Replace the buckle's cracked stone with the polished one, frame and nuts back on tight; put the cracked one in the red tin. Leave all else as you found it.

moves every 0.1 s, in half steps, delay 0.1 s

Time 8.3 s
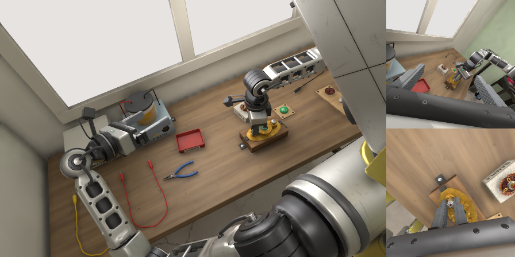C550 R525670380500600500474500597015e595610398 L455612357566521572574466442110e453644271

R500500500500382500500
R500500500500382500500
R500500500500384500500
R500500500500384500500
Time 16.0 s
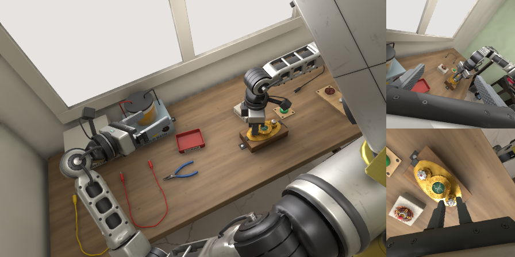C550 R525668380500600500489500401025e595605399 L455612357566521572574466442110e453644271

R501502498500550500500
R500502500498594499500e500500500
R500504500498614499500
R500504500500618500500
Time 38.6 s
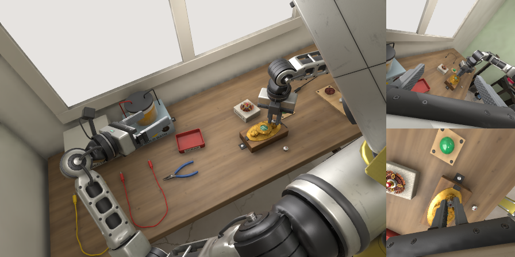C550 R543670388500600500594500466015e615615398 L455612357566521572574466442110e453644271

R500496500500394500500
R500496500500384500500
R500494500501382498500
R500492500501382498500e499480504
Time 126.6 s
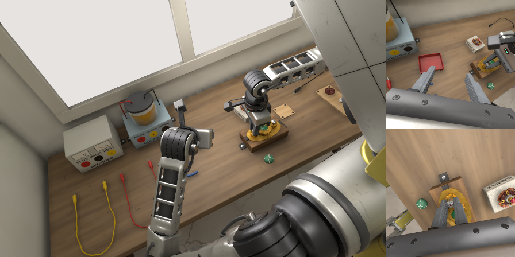C550 R525670380500600500495500600015e595612398 L481642363514571569598500480066e458651273

R500498500499618502500
R500498500500618500500e498506499
R500498500500618500500
R500498500500618500500
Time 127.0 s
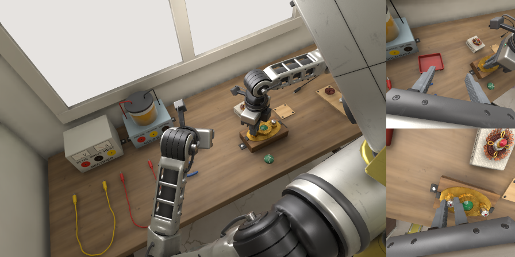C550 R525670380500600500574500567016e595615398 L481642363514571569598500480066e458651273

R500500500500620500500
R500500500500620500500
R500500500500610500500
R500500500500568500500
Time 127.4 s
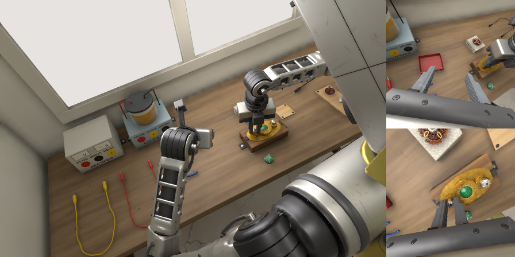C550 R525670380500600500599500484016e595618397 L481642363514571569598500480066e458651273

R500500500500526500500
hold
hold
R498500499500536500500
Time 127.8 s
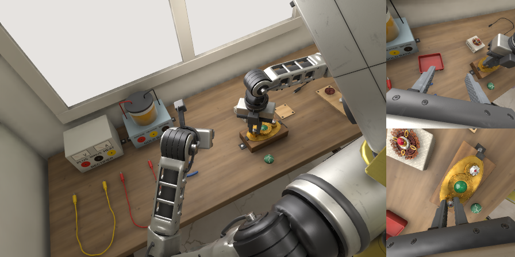C550 R525670380500600500593500464015e595618397 L481642363514571569598500480066e458651273

R498500499500566500500
R500500500499548502500
R500500500500518500500
hold
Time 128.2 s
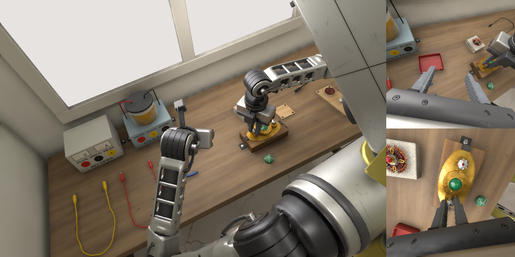C550 R525670380500600500578500437015e595620396 L481642363514571569598500480066e458651273

hold
R500500500500500500516
hold
hold
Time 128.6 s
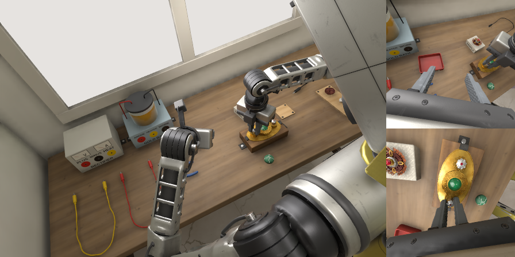C550 R525670380500600500577500437031e595620396 L481642363514571569598500480066e458651273

hold
R500498500500496500500
R500486500500470500500
R502472501500442500500
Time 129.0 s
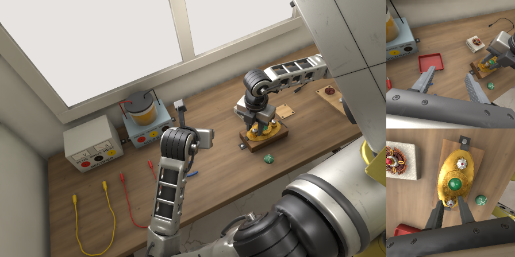C550 R525669380500600500580500440031e595620396 L481642363514571569598500480066e458651273

R509470505500420500500
R519474509500406500500
R531484514500400500500
R539496516500398500500
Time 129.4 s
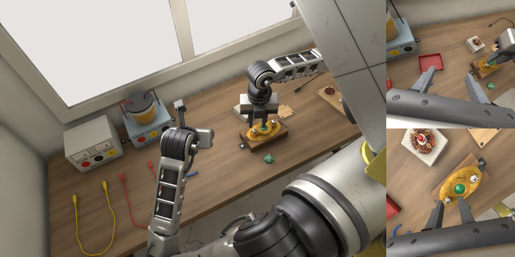C550 R529663382500600500600500509031e599614398 L481642363514571569598500480066e458651273

R544500520500398500500
R544500520500398500500
R542500519500398500500
R539504519500400500500
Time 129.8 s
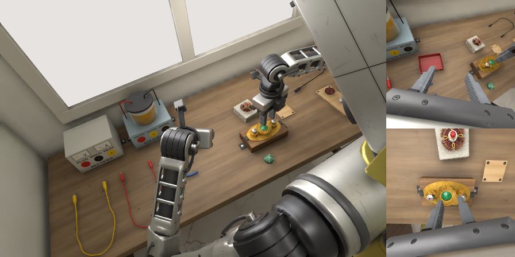C550 R539663386499600500565500576031e610612399 L481642363514571569598500480066e458651273

R528516514501402498500e531490501
R516528506501406498500
R506530502498424499500
R502526501498444499469
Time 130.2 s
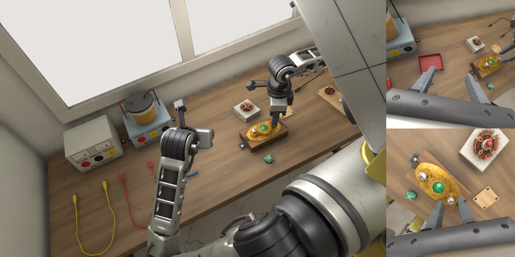C550 R543668388500600500503500600031e614611399 L481642363514571569598500480066e458651273

R500514500500470500500
hold
hold
R500504500500500500500
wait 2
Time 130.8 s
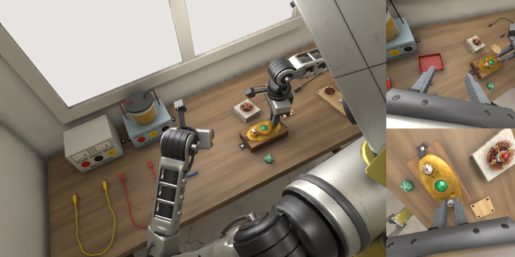C550 R543669388500600500489500599015e614612399 L481642363514571569598500480066e458651273

R500504500500550500500
R500504500500600500500
R500504500500618500500
R500504500500620500500
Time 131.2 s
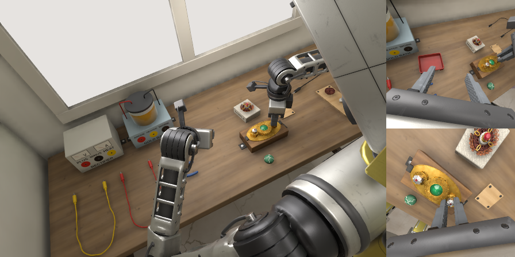C550 R543669388500600500545500589016e615613399 L481642363514571569598500480066e458651273

R500504500500622500500
R500504500500622500500
R500502500500622500500e498506499
R500502500498614499500
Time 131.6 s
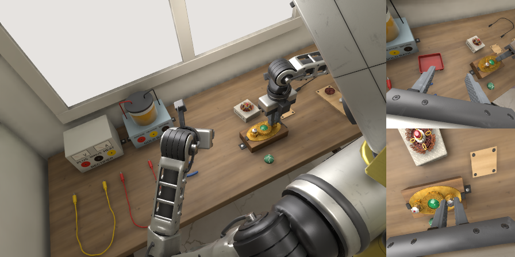C550 R543669388500600500598500521016e615616398 L481642363514571569598500480066e458651274

R500502500498572499500
R500502500500526500500
hold
hold
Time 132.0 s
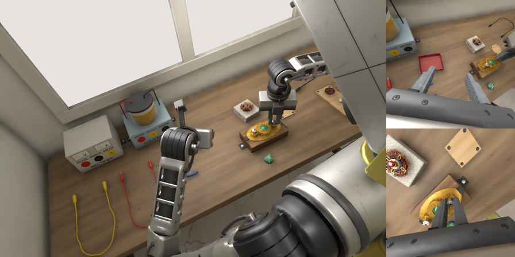C550 R543669388500600500599500489015e614617398 L481642363514571569598500480066e458651274

R500502500500536500500
R500502500500568500500
R500502500500550500500
R500502500500520500500
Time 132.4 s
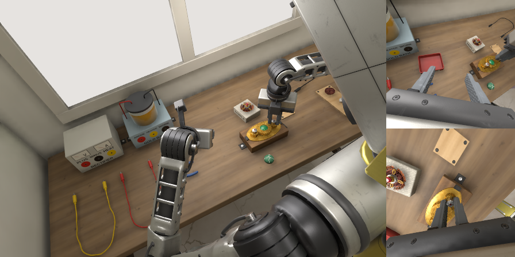C550 R543670388500600500592500461016e614618398 L481642363514571569598500480066e458651274

hold
hold
R500502500500500500516 L527508497500508500482
R500498500500494500500 L556518494500516500500
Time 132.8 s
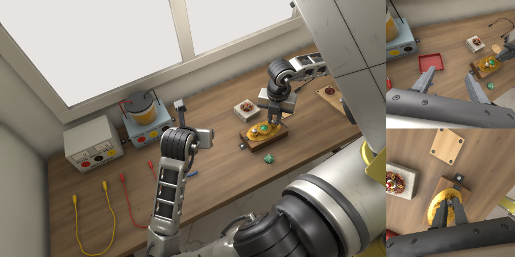C550 R543670388500600500590500457015e614618398 L483643363516571568598500478055e458651274

R500478500500466500500 L585528492500522500500
R500452503502436501500 L604534488500528500500
R499418504511428515500 L612536484500530500500
R503418505520430526500 L615538484500530500500e539530516
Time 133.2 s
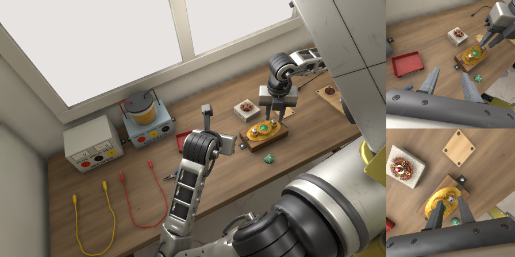C550 R543660388495600503600505494031e616613399 L504650361528572564591500459048e464656275

R522436514526434528500 L615536487500532500500e542530521
R547454523529436528500 L610536487500530500500
R567466530536432526500 L591540490500524500500
R580470533544430526500 L570544493498520499500
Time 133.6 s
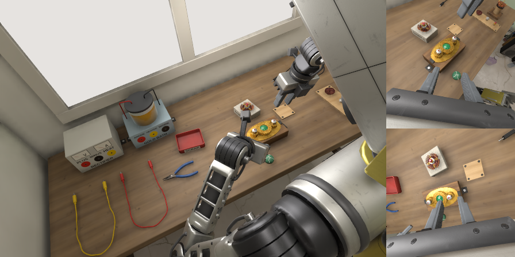C550 R552649393469594516586520547031e640608393 L528659358541572556580501441048e473662279

R584470534548432524500 L544544499498512499500
R583470533552436519500 L520538504
R567476527546450514500 L506524505
R547482520533468511500 L500510500
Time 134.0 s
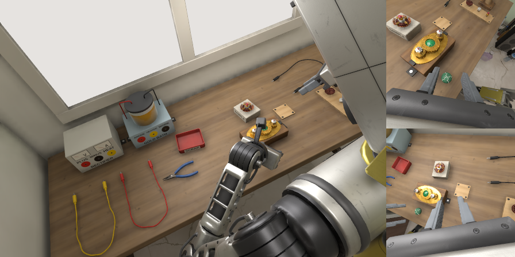C550 R569642400445579529552506585031e670600368 L534667358544572554577500436048e476664277

R525490511517482505500
R509496505507494501500
hold
hold
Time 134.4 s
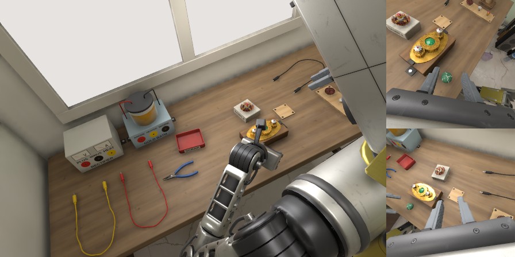C550 R573641401441575531546500589031e674597362 L534667358544572554577500436048e476664277

hold
hold
R500502500
R498502499
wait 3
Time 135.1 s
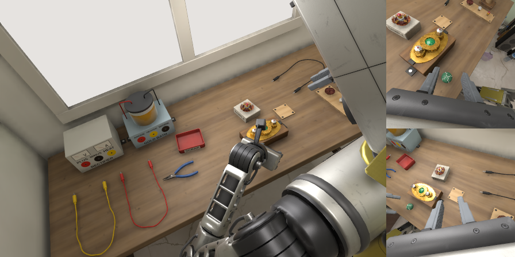C550 R572641401441575531546500589031e673597362 L534667358544572554577500437048e476664277

L505522507
L507546514
L507550514
L506544508
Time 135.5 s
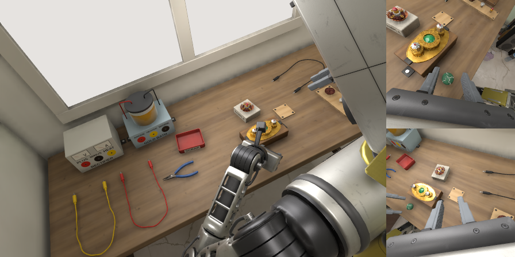C550 R572641401441575531546500589031e673597362 L535674361544572554577500436048e477665275

L505536507
L502528504
L502516501
hold
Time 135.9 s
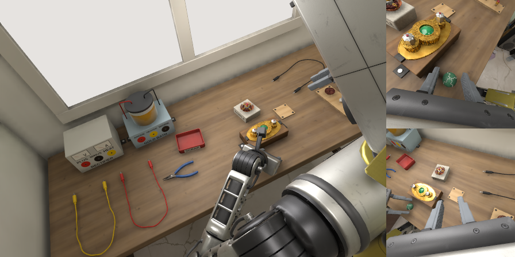C550 R572641401441575531546500589031e673597362 L536681362544572554577500436048e478666273

hold
hold
L500500500500500500460
L500500500500500500460
L500500500500500500469
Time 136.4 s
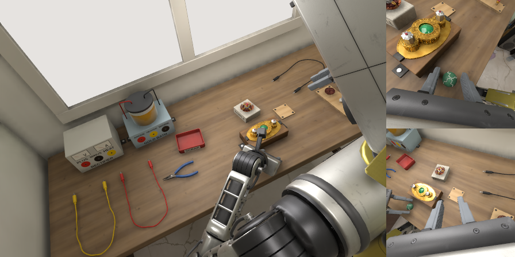C550 R572641401441575531546500589031e673597362 L536681362544572554577500436030e478666273

hold
L500488500500498500500
L500466500500496500500
L497442503500490500500
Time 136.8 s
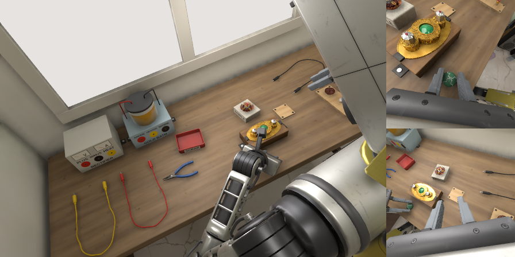C550 R572641401441575531546500589031e673597362 L536679361544572554578500437030e479666274

L495422503500482500500
L485420508500476500500
L470436513499476502500e512500540
L447460520499476502500
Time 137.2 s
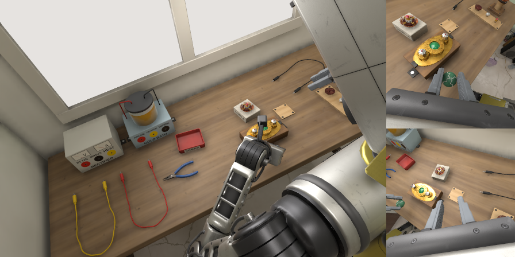C550 R572641401441575531546500589031e673597362 L533663363536572560586500449030e481666283

L421482529500474500500
L404498536500472500500
L396504539502472501500
L389506541502472501500
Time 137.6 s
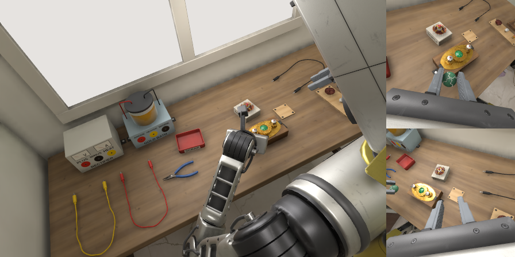C550 R572641401441575531546500589031e673597362 L518659368525572565594499465030e478664283

L389506541500470500500
L391506540500470500500e486492504
L391506540502470501500
L392506538502472501500
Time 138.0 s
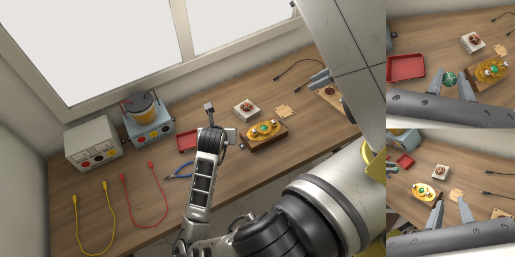C550 R572641401441575531546500589031e673597362 L491661378508572569599499489030e472661282

L396508536500472500500
L411518531500476500500
L436532521500482503500
L463540512500490503500
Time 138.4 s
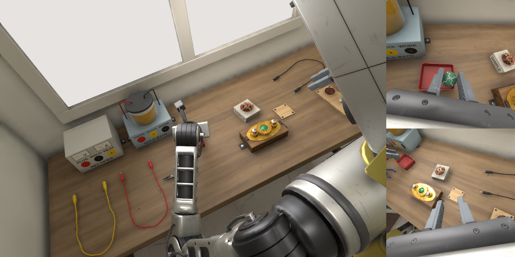C550 R572641401441575531546500589031e673597362 L470664386495572569600499508030e470659284

L485542505500496500500
L496532502
hold
L503502500
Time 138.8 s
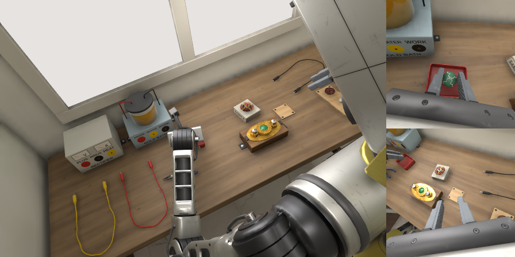C550 R572641401441575531546500589031e673597362 L466671387492572569599500512030e471660283

hold
hold
hold
L497520503
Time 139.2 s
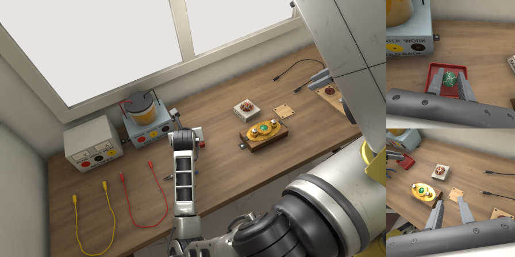C550 R572641401441575531546500589031e673597362 L466672387492572569599500511030e471660283

L496538505
L499540502
L500530500
L500514500
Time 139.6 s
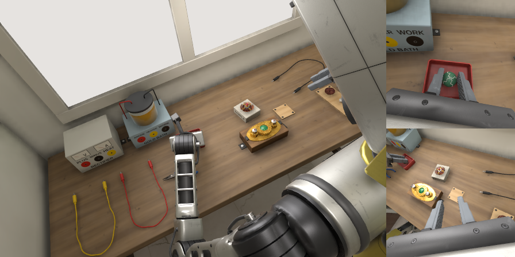C550 R572641401441575531546500589031e673597362 L466679388492572569599500511030e472661281

L498504499
hold
hold
L500502500500500500514
hold
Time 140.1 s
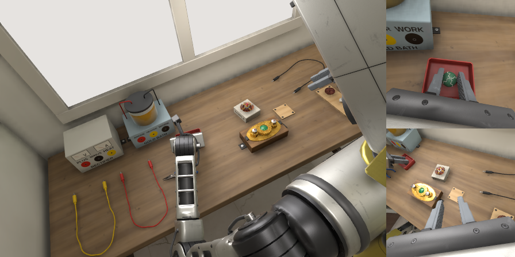C550 R572641401441575531546500589031e673597362 L466680388492572569599500511030e472662281

hold
hold
L500494500
L500474497
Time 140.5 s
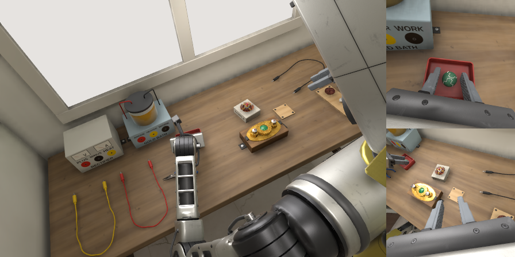C550 R572641401441575531546500589031e673597362 L466679388492572569599500511044e472662281

L499448492e493494508
L502426483
L504414474
L506412457
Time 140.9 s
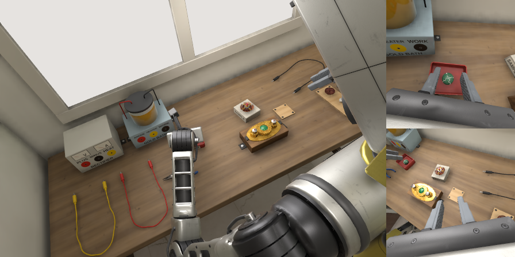C550 R572641401441575531546500589031e673597362 L466664384492572569599500511044e469659282

L506418444
L505438451
L505460467
L502482483
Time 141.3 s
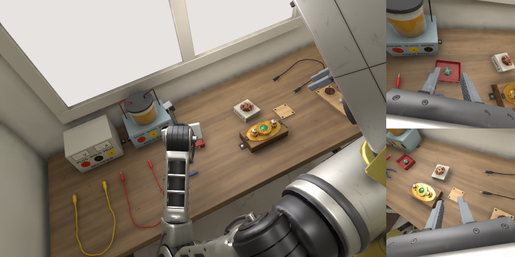C550 R572641401441575531546500589031e673597362 L467650374492572569599500512044e464656279

hold
hold
hold
hold
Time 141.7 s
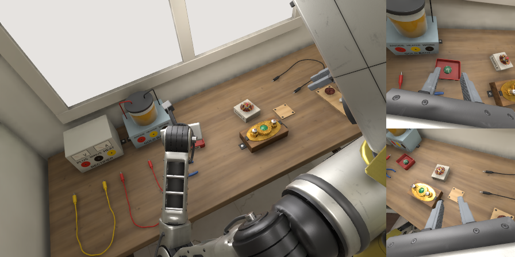C550 R572641401441575531546500589031e673597362 L467650373492572569599500511044e464656279

hold
hold
hold
hold
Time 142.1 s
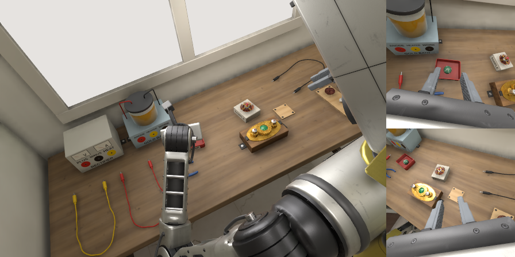C550 R572641401441575531546500589031e673597362 L467650373492572569599500511044e464656279

hold
hold
hold
hold
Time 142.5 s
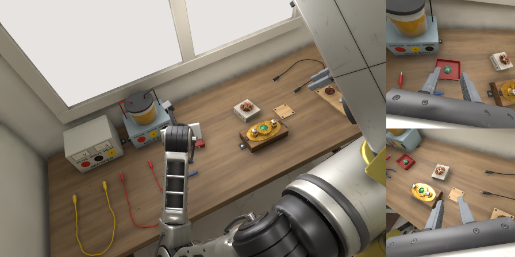C550 R572641401441575531546500589031e673597362 L467650373492572569599500511044e464656279

done
